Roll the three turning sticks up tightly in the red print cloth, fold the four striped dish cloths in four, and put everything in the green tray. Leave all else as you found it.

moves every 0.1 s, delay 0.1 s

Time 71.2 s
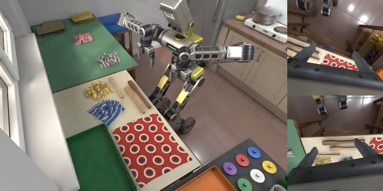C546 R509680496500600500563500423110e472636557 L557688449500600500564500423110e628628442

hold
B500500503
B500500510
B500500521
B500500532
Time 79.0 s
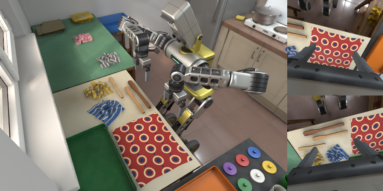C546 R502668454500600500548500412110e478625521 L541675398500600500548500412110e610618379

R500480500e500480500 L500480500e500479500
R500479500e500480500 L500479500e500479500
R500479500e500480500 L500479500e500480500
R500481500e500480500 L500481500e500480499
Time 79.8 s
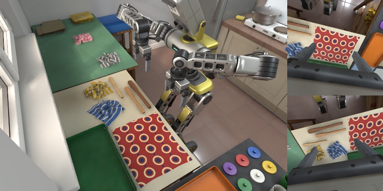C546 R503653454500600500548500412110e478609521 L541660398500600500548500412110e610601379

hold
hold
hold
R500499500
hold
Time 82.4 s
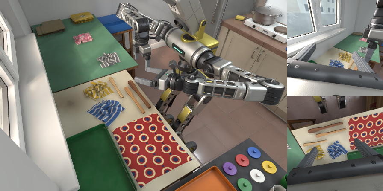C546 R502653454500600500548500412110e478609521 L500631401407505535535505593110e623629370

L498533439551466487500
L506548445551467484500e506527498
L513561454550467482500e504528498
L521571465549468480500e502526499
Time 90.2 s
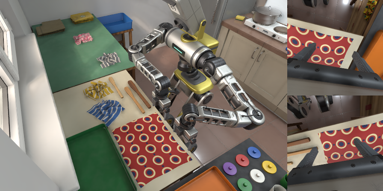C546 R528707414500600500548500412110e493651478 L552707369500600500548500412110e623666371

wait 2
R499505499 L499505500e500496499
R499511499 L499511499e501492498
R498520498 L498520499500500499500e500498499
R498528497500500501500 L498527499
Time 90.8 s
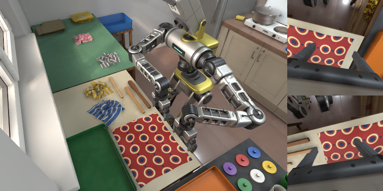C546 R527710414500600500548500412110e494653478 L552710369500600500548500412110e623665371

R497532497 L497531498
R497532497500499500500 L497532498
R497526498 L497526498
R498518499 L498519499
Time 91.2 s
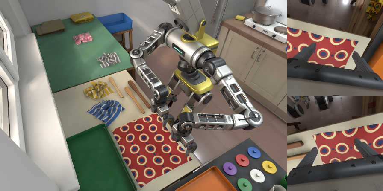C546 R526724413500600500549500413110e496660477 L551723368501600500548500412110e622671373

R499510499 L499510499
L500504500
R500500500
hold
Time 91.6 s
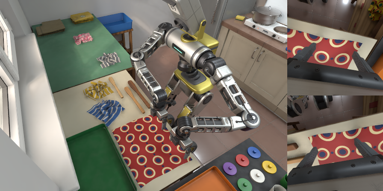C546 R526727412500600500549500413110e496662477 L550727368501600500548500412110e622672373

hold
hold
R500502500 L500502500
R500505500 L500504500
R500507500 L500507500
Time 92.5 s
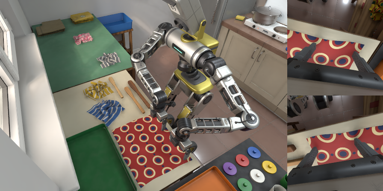C546 R526731412500600500549500413110e497664477 L550731368500600500548500412110e622674374

L500501500
hold
R500500500
hold
R500502500 L500502500
R500504500 L500503500
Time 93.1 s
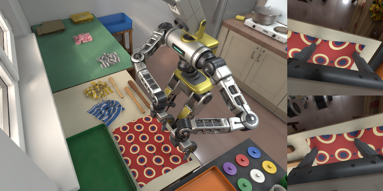C546 R526731412500600500549500413110e497664477 L550731368500600500548500412110e622674374

L500503500
hold
hold
R502502501 L502502501
R504502502 L504502502
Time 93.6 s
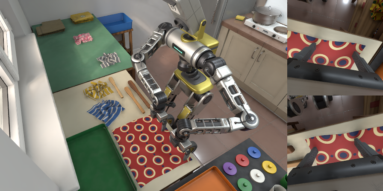C546 R526732412500600500549500413110e497664477 L550732368500600500548500412110e622674374

R507502504 L507502504
R509502506 L510502505
R510502506 L511502506
R510502506e500499499 L510502506
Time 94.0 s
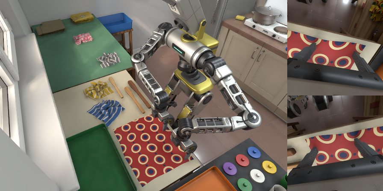C546 R528732414499600500549500413110e497664478 L553732369500600500548500412110e625670374

R508502505 L508501505
R506502503 L506501504
R503502502 L504501502
hold
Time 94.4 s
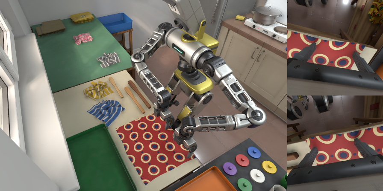C546 R531732415500600500549500413110e497664478 L556732371500600500548500412110e628667374

hold
hold
R500490501 L500490500
R499479502500500500497 L499478501500500500497
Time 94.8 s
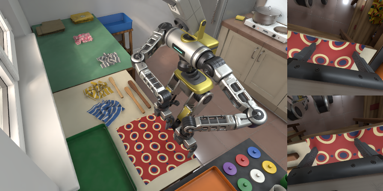C546 R531731416500600500549500413110e497663478 L556730371500600500548500412110e628666373

R496473502500499500500 L497473502
R494474504500497500496 L496475504500503500495
R492480506500492500500 L494483507500509499500
R489486510500487500494 L492491511500514500495
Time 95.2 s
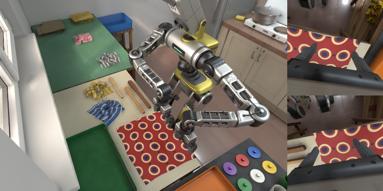C546 R529720417499600500554500416103e493658479 L555720373501600500543500410104e626662372

R484490515500484500500 L488495516500516500500
R479491520501483500494e480491518 L484496521500516500495
R475492524501483500500e477489523 L480496526500517500500
R473492527500483500494 L478497530500517500495e470527500
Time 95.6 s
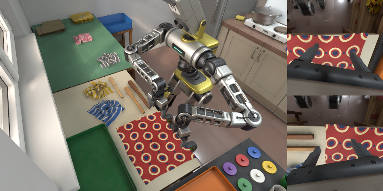C546 R521716426499600500573501431091e484654487 L548718382500600500520500402094e619672372

R469492531500483500500 L475497534500517500500e463519497
R466492534500483500494 L472497537500517500494e458512495
R464493537501484500500 L470497540501516500500e453508496
R463494538501484500494 L469497542501516500495e449505498
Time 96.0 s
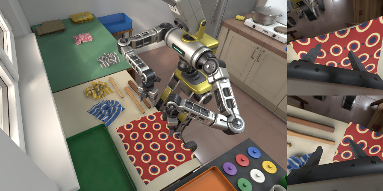C546 R507712440499600500587500451079e474651504 L537717398500600500495500400083e601678370

R462494539501483500500 L468497544501517500500e445501500
R461494541500483500494 L467497545500517500495e442496503
R460495541500483500500 L466498546500516500500e441491506
R460495540501483500494 L466499546501517500494e442486510
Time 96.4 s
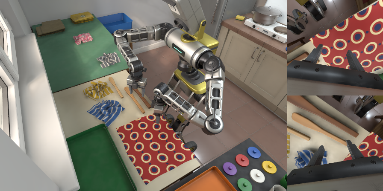C546 R490710457500600499597500474067e467648526 L523716417501600499470500404073e577677372

R461496539501483500500 L467499545501517500500e444484514
R462496539501483500494 L468498544500517501495e447489521
R464497537500484500500 L468498543500516501500e453497527
R466496534500483501494 L469499541501516500495e458500531
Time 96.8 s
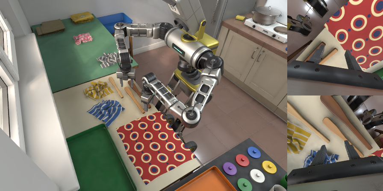C546 R474708474500600500600500499055e468646546 L509715436500600499448500415062e554673381

R468497531500483501500 L471500538501517500500e464498530
R471498529501483500494 L474500535501517500494
R475498525501483500500 L476499532500517501500
R478498520500483500494 L478499528500517501495
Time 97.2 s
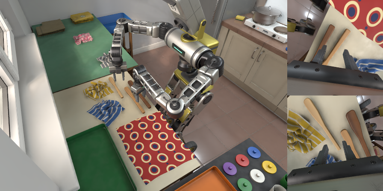C546 R462707487500600500597500524043e471646558 L498715451501600500428500431051e540671394

R482499515500483501500 L481499523501516500500
R487500510500484501500 L485502519501515500500
R492502506501489500500 L488508514500511501500
R494504503500494500500 L489515510500507501500
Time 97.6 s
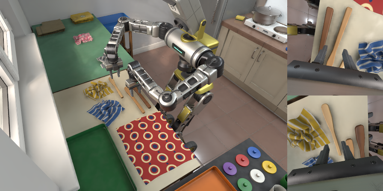C546 R456707492500600500590500544037e472646562 L491716460501600500415500447046e533670403

R496505501500497500500 L492524508500504500500
R497506500 L494529506500503500500
L497526503
L499521501
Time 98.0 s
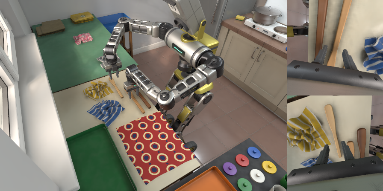C546 R455709492500600500589500546037e472647562 L488727462501600499412500452046e533674407

L501515500
R500500500500499500500 L500510500
L500506500
L500502500
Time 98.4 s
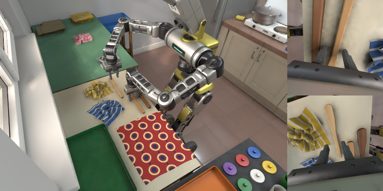C546 R455709492500600500588500547037e472647562 L488732463501600500412500452046e534676407

hold
hold
L500500500500500500460
L500499500500500500460
L500499500500500500466
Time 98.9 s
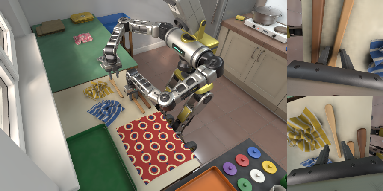C546 R455709492500600500588500547037e472647562 L488732462500600500412500452018e534676407

hold
hold
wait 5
L501490499
L501482498
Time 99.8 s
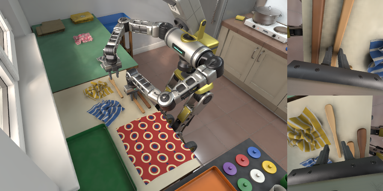C546 R455709492500600500588500547037e472647562 L488730462500600500412500452018e534676407

L502480496500498500500
L503484495500495500500
L504489491500489500500
L506495488500484500500
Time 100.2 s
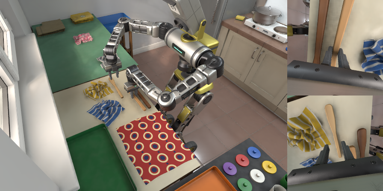C546 R455709492500600500588500547037e472647562 L489723460500600500417500445018e534674404

L508498484500482500500
L509498480500482499500
L510498476500482499500e514500480
L511499474500482500500
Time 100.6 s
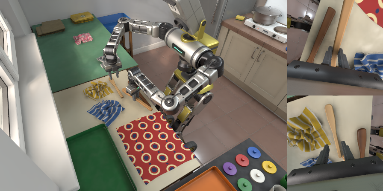C546 R455709492500600500588500547037e472647562 L493722452501600500435501424018e539675397

L513499471500482500500
L514499469500481500500
L515498467499481500500
L515498466499482500500
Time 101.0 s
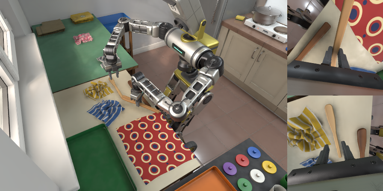C546 R455709492500600500588500547037e472647562 L499722438500600500458500409018e549676387

L515499465500482499500
L515499465500482499500
L515499465500482500500
L515499466500482500500
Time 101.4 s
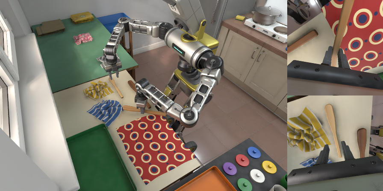C546 R455709492500600500588500547037e472647562 L505721423501600500484500401018e560675378

L514499467500482500500
L513499469499482500500
L513500471499482500500
L512500473500482500500e522493489
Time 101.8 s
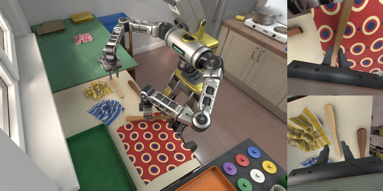C546 R455709492500600500588500547037e472647562 L511721410500600500511500401018e572674372

L511499476500482500500
L509499480500482500500
L508500484500482499500
L506501487500483499500
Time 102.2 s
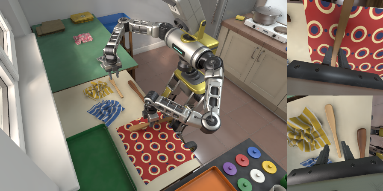C546 R455709492500600500588500547037e472647562 L515721401501600500537500407018e579672369

L505506490499488500500
L504512493499494500500
L503516496500498500500
L502516497500499500500
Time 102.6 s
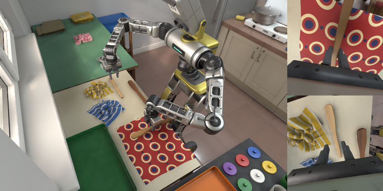C546 R455709492500600500588500547037e472647562 L517725398501600500548499412018e582673369

L501510498
hold
hold
hold
L500503500
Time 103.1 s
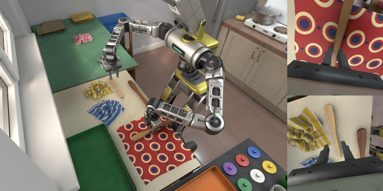C546 R455709492500600500588500547037e472647562 L517728397501600500548499412018e583674369

L500506501
L500508501
L500507500
L500504500
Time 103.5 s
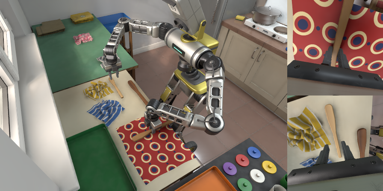C546 R455709492500600500588500547037e472647562 L517731397501600500548499412018e583675370

hold
hold
L500500500500500500525
hold
hold
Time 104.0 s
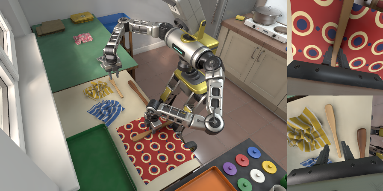C546 R455709492500600500588500547037e472647562 L517731397501600500548499412036e583675370

hold
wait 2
L500498500
L499490500
L499481500
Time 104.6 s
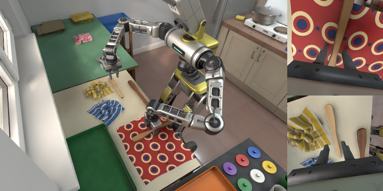C546 R455709492500600500588500547037e472647562 L517731397501600500548499412043e583675369

L499477501500501500500
L499480503500504500500
L498488507500510500500
L496495511501516500500
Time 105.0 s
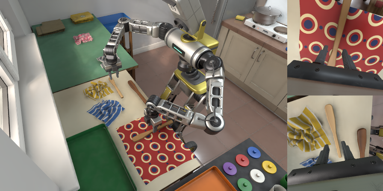C546 R455709492500600500588500547037e472647562 L516722398501600500545499410043e581672369

R500501500 L495498516501519500500
L494498521500519500500
R500502500 L492499527500519500500
R500502500 L491500532500519500500
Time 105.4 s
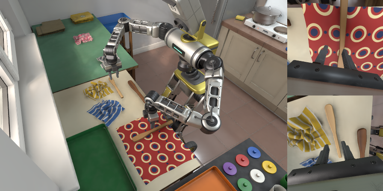C546 R455709492500600500588500547037e472647562 L514721406501600500519500402043e575674371

R500503501 L490499535500519500500e474502510
R500503501 L490499538500519500500
R500503500 L489499541500519500500
R500504500 L489500543501519500500
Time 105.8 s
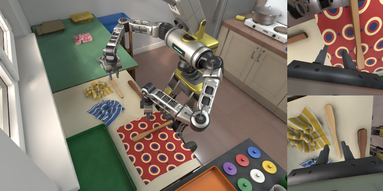C546 R455711492500600500588500547037e472647562 L510721421501600500490500400043e563675377

R500504500 L488499544501519500500
R500504500 L488500544500519500500
R500505500 L488500544500519500500
R501505500 L488500544500519500500
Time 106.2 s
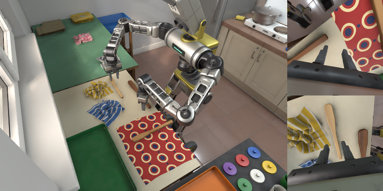C546 R455712492500600500588500547037e472648562 L505721440501600499463500407043e549677387

R501505500 L488499543501519500500
R500506501 L489500541501519500500
R500507501 L490500538501519500500
R500507500 L490500536500519501500
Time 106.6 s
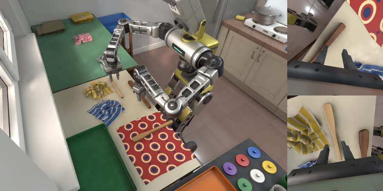C546 R455715492500600500588500547037e472649562 L501721458501600500438501422043e538676400

R500507500 L491499532500519501500
R500508500 L493500527500519500500
R500509500 L494501522501517500500
R500511500 L495504517501514500500
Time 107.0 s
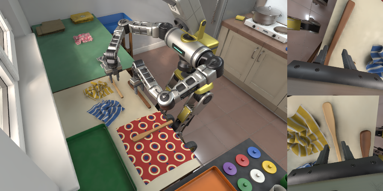C546 R455718492500600500588500547037e472651561 L497721471501600499419500442043e532675410

R500517500 L496513513500509500500
R500523500e499505496 L497521509500505500500
R500523500 L498521505
R499518499 L499517501
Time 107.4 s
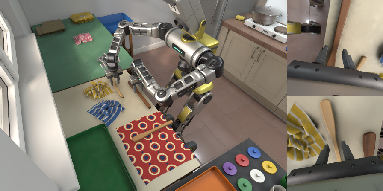C546 R455726492500600500588500547037e472653560 L496727476501600500412501452043e531677414

R500513500 L500512500
R500509500 L500508500
R500505500 L500504500
hold
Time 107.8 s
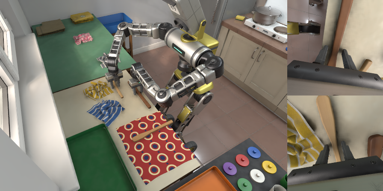C546 R455731492500600500588500547037e472655559 L495731477501600500412501452043e532678415

hold
hold
R500500500500500500463 L500500500500500500460
L500500500500500500460
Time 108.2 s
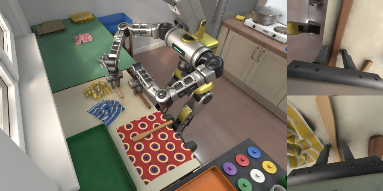C546 R455732492500600500588500547019e472655559 L495732477501600500412501452025e532679415

L500500500500500500475
hold
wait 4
L501491499e498493497
L501482498
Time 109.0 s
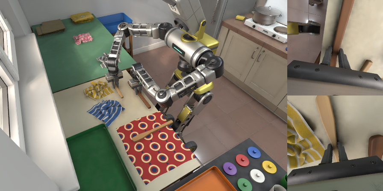C546 R455732492500600500588500547017e472655559 L496730477501600500412501452020e531678414

L501478497
L502480496500498500500
L503486492500491500500
L504493488500485500500
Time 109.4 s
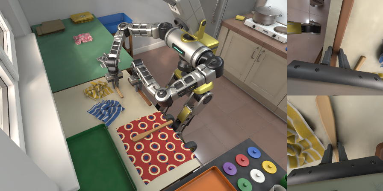C546 R455732492500600500588500547017e472655559 L496722474500600500415500447020e531674412

L505498482500482500500
L505498478500481500500
L506498472500481500500
L507498468499482500500
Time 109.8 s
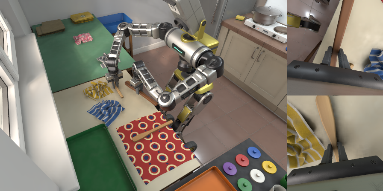C546 R455732492500600500588500547017e472655559 L499721465500600500432500426020e536676404

L508498464499482500500
L508499461500482500500
L508499458500481500500
L508499456500481499500
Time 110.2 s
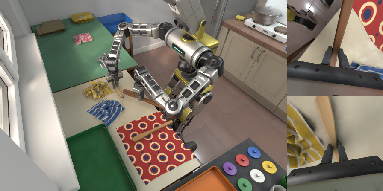C546 R455732492500600500588500547017e472655559 L502721449500600500455500411020e545677392

L508499455500482499500
L509499455500482500500
L509499455499481500500e529493475
L509499456499481500500
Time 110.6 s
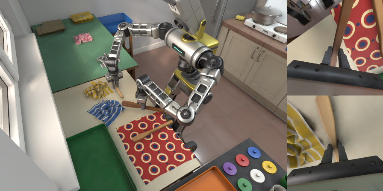C546 R455732492500600500588500547017e472655559 L505720429500600500481500402020e557676380

L508499457500482500500
L508499459500482500500
L508499461500482500500
L507499464499481500500
